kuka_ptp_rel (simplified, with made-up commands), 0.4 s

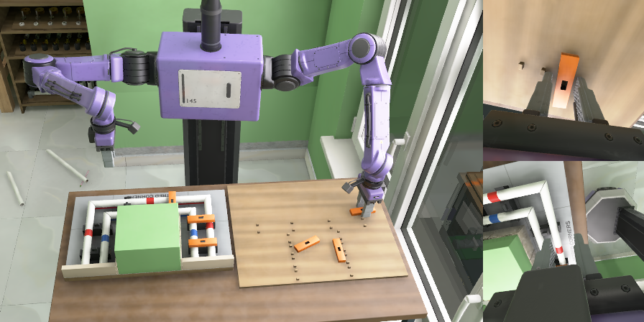R joints 116 78 81 127 61 124 -89, 385 -288 203, 0 -1 -100, -99 -11 1, 31. L joints 157 48 -22 105 -36 -47 110, 398 508 25, 0 0 -100, -98 -22 0, 33. Torso joints 700. Base. Camera 1578 57 1349, -72 3 -69, 0 100 4

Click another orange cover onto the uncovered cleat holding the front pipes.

R: PTP_REL {A1 -0.03, A2 -0.09, A3 -0.01, A4 -0.07, A5 0.01, A6 -0.03, A7 0.03}
L: PTP_REL {A1 -0.21, A2 0.15, A3 0.23, A4 -0.27, A5 0.10, A6 -0.28, A7 0.02}
L: GRIP(3.0)
